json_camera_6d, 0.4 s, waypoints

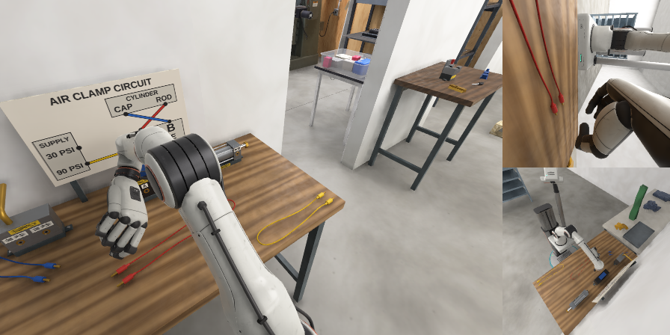R -384 220 643, -55 83 -11, 74 42 -52, 12, tips 24 43 155, 25 91 157, 9 62 106, -15 57 94, -30 56 84. Base. Camera 1558, 0 -78 -63
{"arm": {"position": [-0.384, 0.220, 0.643], "rotation": [0.387, 0.371, 0.844, 0.743, 0.416, -0.524], "gripper": 0.012, "thumb": [0.024, 0.043, 0.155], "index": [0.025, 0.091, 0.157], "middle": [0.009, 0.062, 0.106], "ring": [-0.015, 0.057, 0.094], "little": [-0.030, 0.056, 0.084]}, "base": [0.000, 0.000, 0.000]}

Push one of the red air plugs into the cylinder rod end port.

{"arm": {"position": [-0.359, 0.242, 0.686], "rotation": [0.401, 0.349, 0.847, 0.743, 0.418, -0.523], "gripper": 0.012, "thumb": [0.024, 0.043, 0.155], "index": [0.025, 0.090, 0.157], "middle": [0.009, 0.062, 0.106], "ring": [-0.015, 0.057, 0.094], "little": [-0.030, 0.056, 0.084]}, "base": [0.000, 0.000, 0.001]}
